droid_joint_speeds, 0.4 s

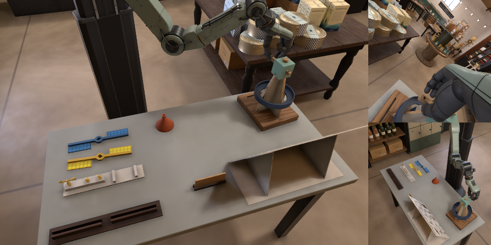R joints -50 30 95 12 -86 -26, 469 539 280, 14 3 -99, 23 97 6, 25, tips 19 34 148, 31 78 150, 8 78 150, -13 48 79. Torso joints 714. Camera 1079 -274 876, -58 35 -74, 51 86 0

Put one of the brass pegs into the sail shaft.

[-0.01, 0.06, 0.08, -0.01, -0.14, 0.04, 0.79, 0.000, 0.004, 0.000, 0.000, 0.000, 0.000, 0.000, 0.000, 0.000, 0.000, 0.000, 0.000, 0.000]
